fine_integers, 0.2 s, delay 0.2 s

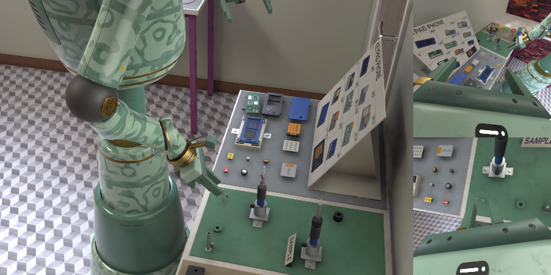R 132 -248 56, 56 -22 -80, -35 -94 0, 28. L 428 120 306, -14 -90 -41, -97 21 -13, 110. Base. Camera -324 -1104 952, 36 71 -61, 89 -45 0
13234,-24782,5569,28249,-5153,9469,2772,42818,11996,30574,12719,-17224,9724,11000,0,0,0

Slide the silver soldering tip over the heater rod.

13578,-24932,5013,28295,-5126,9416,2772,42820,11984,30565,12717,-17224,9724,11000,-2,0,1
